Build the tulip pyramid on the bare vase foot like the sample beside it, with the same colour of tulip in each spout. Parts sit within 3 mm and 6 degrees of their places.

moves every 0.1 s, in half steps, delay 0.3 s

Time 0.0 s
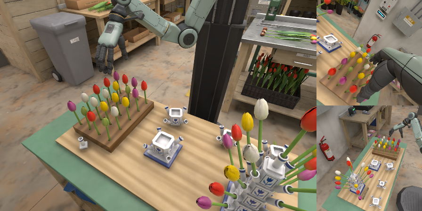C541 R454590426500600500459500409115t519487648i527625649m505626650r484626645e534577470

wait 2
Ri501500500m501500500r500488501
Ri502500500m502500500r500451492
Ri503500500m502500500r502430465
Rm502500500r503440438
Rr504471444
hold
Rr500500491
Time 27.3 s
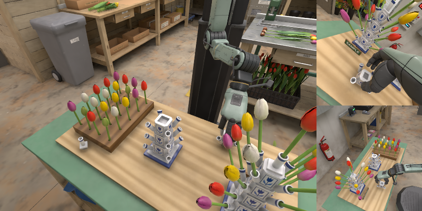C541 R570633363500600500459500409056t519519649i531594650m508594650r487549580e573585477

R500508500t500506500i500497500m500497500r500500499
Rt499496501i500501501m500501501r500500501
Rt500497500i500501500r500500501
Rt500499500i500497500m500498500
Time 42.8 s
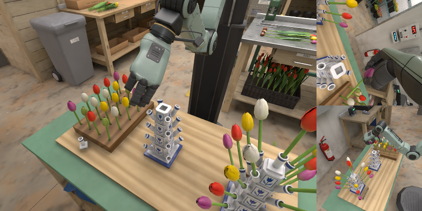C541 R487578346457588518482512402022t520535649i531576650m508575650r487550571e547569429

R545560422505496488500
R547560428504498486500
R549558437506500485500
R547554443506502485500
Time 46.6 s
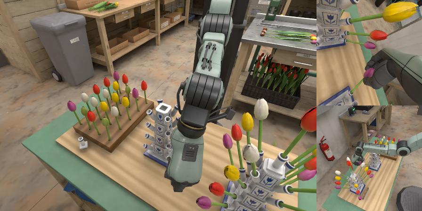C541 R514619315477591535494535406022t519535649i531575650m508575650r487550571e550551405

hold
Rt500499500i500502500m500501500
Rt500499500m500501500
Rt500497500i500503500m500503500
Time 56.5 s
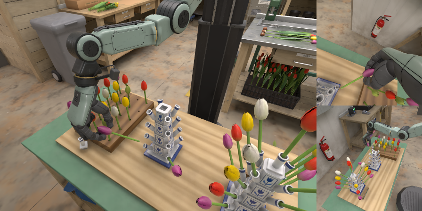C541 R455608343532593517441534426021t520535648i531576650m508574650r487550571e513541419

hold
R500500500
R498500501499500498500
hold
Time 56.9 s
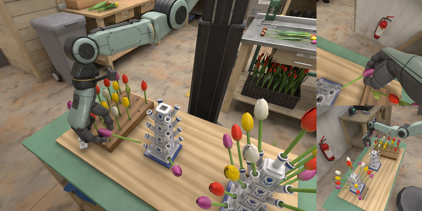C541 R456609343534593516444534425021t520535648i531576650m508574650r487550571e511539419

hold
hold
R505504503498502501500
R508508506496506501500
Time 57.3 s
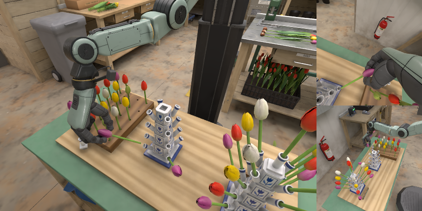C541 R455609342535593515444534424021t520535648i531576650m508574650r487550571e511538419

R510512510493506501500
R510512510496504501500
R512514508497502500500
R514512504
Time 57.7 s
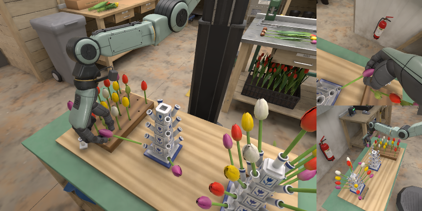C541 R456610343535593513442532425021t520535648i531576650m508574650r487550571e513542421

R513512503
R511512501
R507506502
hold
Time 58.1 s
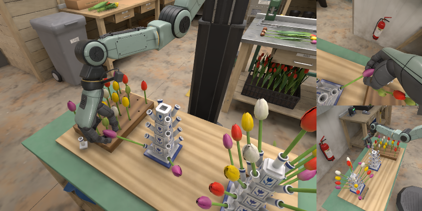C541 R459613345535593510441530425021t520535648i531576650m508574650r487550571e516548424

hold
hold
R504506499502500499500
R508512501t499504499
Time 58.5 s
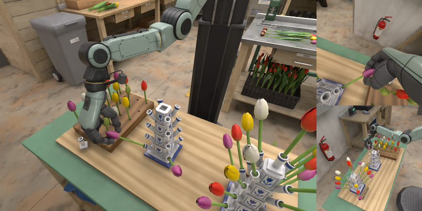C541 R460614345535593510441530425021t520535648i531576650m508574650r487550571e517550425

R513516503500500497500
R514518504
R514518504500500497500
R513516503
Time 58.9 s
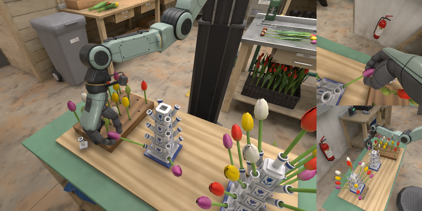C541 R462616345535593510441531425021t519535648i531576650m508574650r487550571e517550424

R508510501
R506506501502500499500t501503500
Rt500501500i500499500m500499500
R501502502t500499500i500501500m500501500
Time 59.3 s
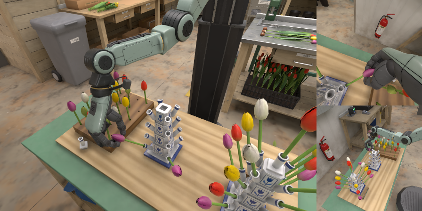C541 R465620346537592511441532426021t519535648i531576650m508574650r487550571e519551425

hold
Rt500499500i500501500m500501500
Rt500499500i500502500m500502500
Rt500497500i500503500m500503500
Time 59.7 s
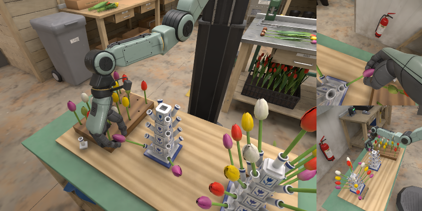C541 R465620346538592511442533426022t519535648i531577650m508574650r487550571e519551425

Rt500495500i500505500m500507500r500499502
Rt501496500r500498505
Rm500505500r500499506
Rm500502500r500499505
Rr500500504
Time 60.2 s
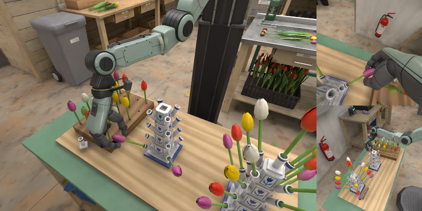C541 R465620346538592511442533426029t519532648i531580650m508578650r487550572e519552425

hold
hold
R494492499t500496500i500504500m500504500
R486482496
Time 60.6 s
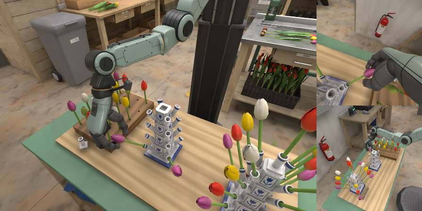C541 R465620346538592511442533426034t519529648i531583650m508583650r487549578e519552425

R476468493
R471462493
R469466497500502503500
R470472504501504504500
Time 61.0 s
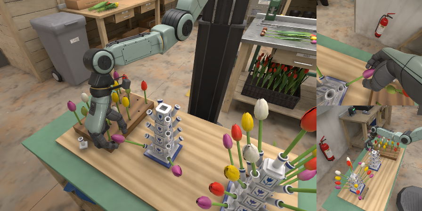C541 R464619346538592511442533426040t519527648i531585650m508586650r487549580e518550425

R461470516501506507500
R449464526500508510500
R438460541499510514500
R431456552497510518500
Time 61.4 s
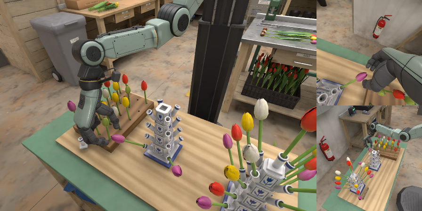C541 R457611345536593511440532427042t519526648i531587650m508587650r487549580e514545423

R430466563495510519500
R430478566495508519500
R429492568497508518500
R427498568498508517500
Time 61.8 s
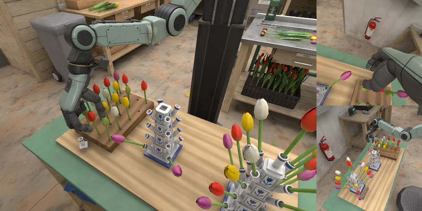C541 R443603353527596507432524431042t519526648i531587650m508587650r487549580e512547428

R425506567500508513500
R426508564500510513500
R435508556500508513500
R448510548500508510500
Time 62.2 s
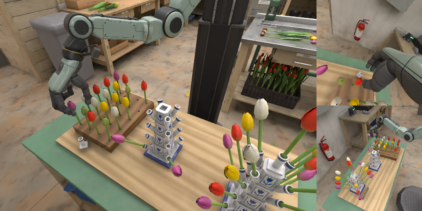C541 R427600368514599503425512435042t519526648i531587650m508587650r487549580e510551436

R466508531501506507500
R483506517502504506500
R492504506501502504500
hold
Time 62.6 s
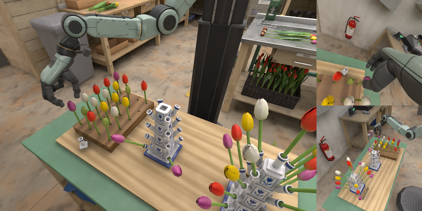C541 R412602380506600502420506440042t519526648i531587650m508587650r487549580e505550442

hold
hold
hold
R498508501
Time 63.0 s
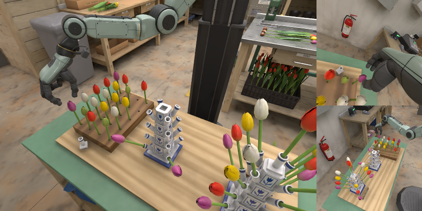C541 R409603383503600502419504441042t519526648i531587650m508587650r487549580e505550443

R497520503499500498500
R498532504
R498538504499500498500t500502500i500498500m500498500
R498538504499500498500t500505500i500495500m500495500
R500530503t500504500i499498500m500498500r500500499
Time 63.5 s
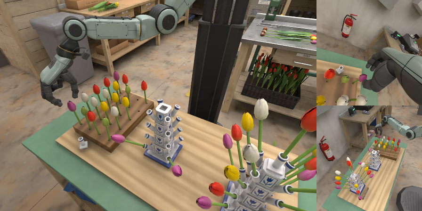C541 R409605383504600502419504441042t519526648i531587650m508587650r487549580e505550443

R501524502t500500501m500499500r500499500
R503518500t500501500i500499500m500498500
R502510499i500498500
Rt500501500i500499500m500499500
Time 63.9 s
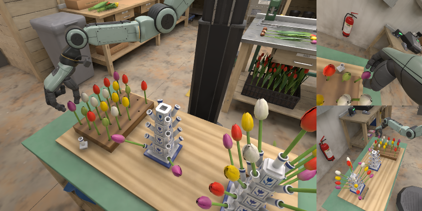C541 R408613384505600502419505441035t519529648i531583650m508583650r487549580e504549443

Rt500502500m500499500r500501500
Rt500504499i500499499m500498499r500501497
Rt500502500i500497500m500497500r500501500
Rt500504500i500496500m500495500r500500501
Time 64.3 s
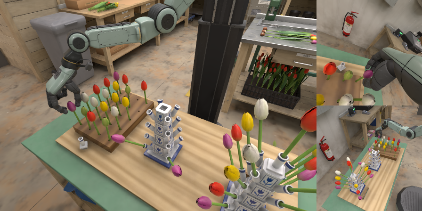C541 R409616384505600502419505441033t519530648i531582650m508582650r487548580e504550443

hold
Rt500503500i500496500m500495500
Rt500498500i500496500m500495500
Ri500496500m499500500
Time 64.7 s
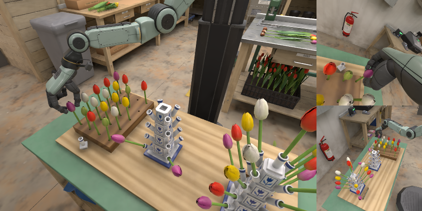C541 R409615384505600501419505441028t520532648i530580650m508579650r487549579e504550443

Ri500496500m500501500
Ri500496500
Rt500502500i500501500m500499500
Rt500505499i500500499m500497499r500500498
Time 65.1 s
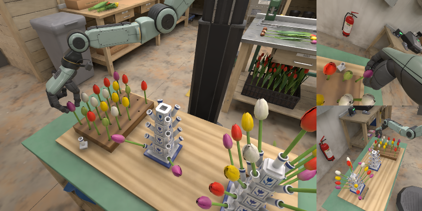C541 R409615384505600501419505441024t519532649i530575650m508575650r487549580e504550443

Rr500500496
Ri500498499
Rr500500496
Rr500501497
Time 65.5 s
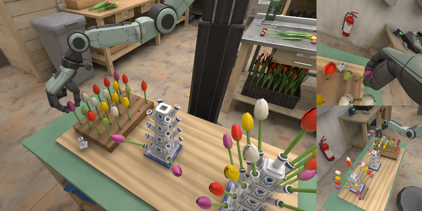C541 R409615384505600501419505441024t519532649i531575650m508575650r487549580e504550443

Rt501503500
hold
R500496500
R500488500
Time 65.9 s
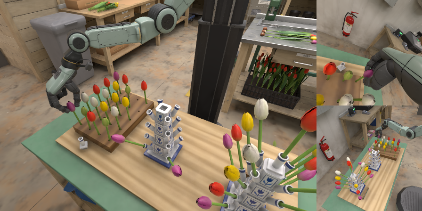C541 R409616384505600501419505441022t519533648i531575649m508574649r487549574e504550443

R500476500
R498460501
R497444500i499497500m500498500r500500499
R504428499499500506500
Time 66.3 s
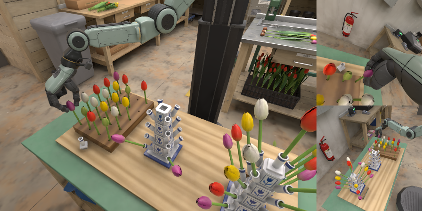C541 R409614384505600501419505441022t520534649i531575649m508574649r487550574e504550443

R513418497500500513500t500504499
R526424497501500517500t500505499i500496499m500497499r500500499
R537432495502500519500
R546440493505500522500t501505499
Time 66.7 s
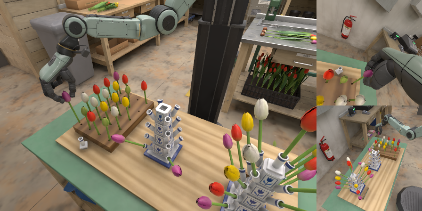C541 R409600383501600501419502441021t520533649i530574650m508574650r487550573e505551443

R556440493505502525500
R567442494506502526500
R581446495507502528500
R594450495507502528500
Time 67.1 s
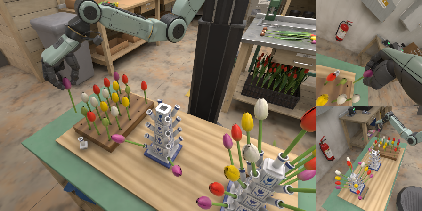C541 R417585383485599503420489442020t519534648i531573650m508573650r487550572e515559444

R604458495506502526500
R607468495506502523500
R610478495505502519500
R611488497506502516500
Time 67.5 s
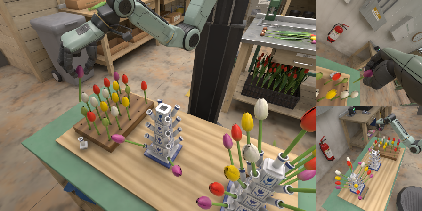C541 R434573382464593507422474442020t519534648i531573650m508573649r487550572e531570445

R611498497503502513500
R613506495502502509500
R611514497501500507500
R610520495499500506500
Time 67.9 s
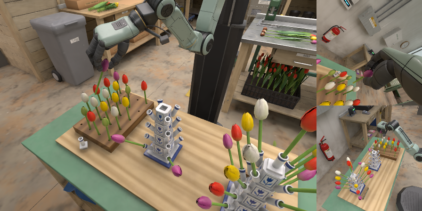C541 R458568382451586510426465443020t519534648i531573650m508573649r487550572e548578450

R607526492498500504500
R605532492497498503500
R605538492495498504500
R603542490494498502500
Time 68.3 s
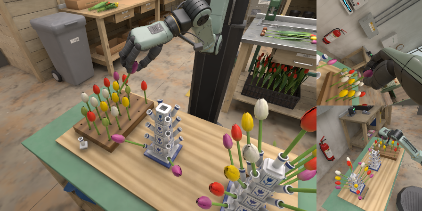C541 R482571381446583510428460443020t519534648i531573650m508573649r487550572e563582459

R602546489494496502500
R601550487494496502500
R599554486493496504500
R597556482490494503500
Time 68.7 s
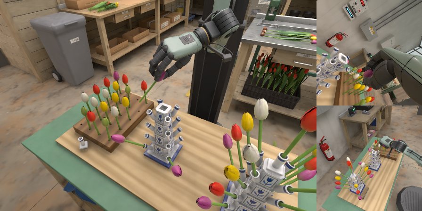C541 R504579379443582505430455444020t519534648i531573650m508573649r487550572e571584470

R596558481490494503500
R594560482489494506500
R593562478489492509500
R592564476489492512500
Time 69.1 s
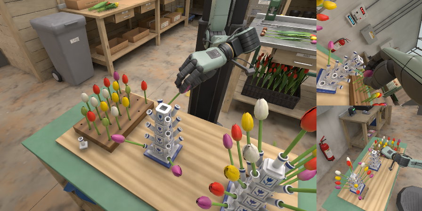C541 R526590376440580497434449445020t519534648i531573650m508573649r487550572e573585479

R583560475487492513500
R572556477489492515500
R550542482492494512500
R525524490496496508500
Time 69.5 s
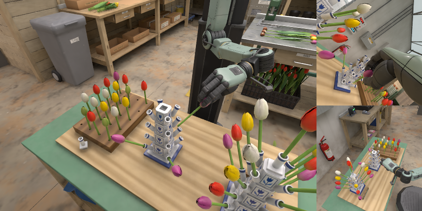C541 R545603371433574487442438447020t519534648i531573650m508573649r487550572e572585480

R509510495498498504500
R503504497
R502502499
hold
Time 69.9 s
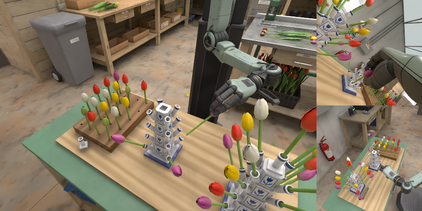C541 R554610368428566481449430449020t519534648i531573650m508572649r487550572e574585476

hold
hold
hold
R492500499
R485500497
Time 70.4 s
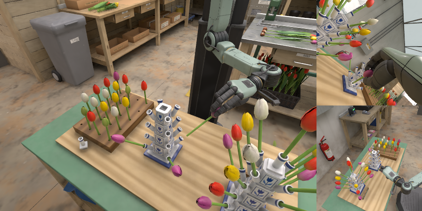C541 R554610367428566481449430449020t519534648i531573650m508572649r487550572e574585476

R481504495502500499500
R481508495t502505499m500499500r500501499
R483510496
R486512496
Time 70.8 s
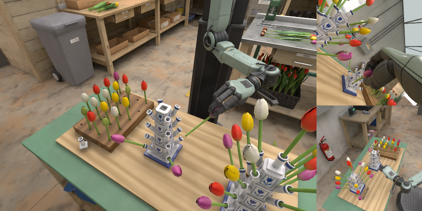C541 R552610367428567481449431449020t519534648i531573650m508572649r487550572e574585476

R487512497
R490510498t501504500
Rr500499501
hold
